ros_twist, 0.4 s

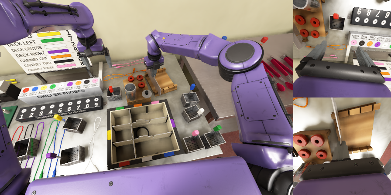R 615 -96 101, 0 0 -100, 27 -96 0, 2. L 591 180 216, 0 0 -100, 0 100 0, 94. Base. Head -6 57. Camera 120 -7 622, 54 -5 -84, -10 -100 0

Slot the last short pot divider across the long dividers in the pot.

right_twist: {linear: {x: -0.039, y: 0.006, z: 0.159}, angular: {x: 0.00, y: 0.00, z: -0.02}}
right_gripper: {position: 0.000}
left_twist: {linear: {x: 0.000, y: 0.000, z: 0.000}, angular: {x: 0.00, y: 0.00, z: 0.00}}
left_gripper: {position: 0.094}
cmd_vel: {linear: {x: 0.000, y: 0.000}, angular: {z: 0.000}}
head: {pan: 0.00, tilt: 0.00}
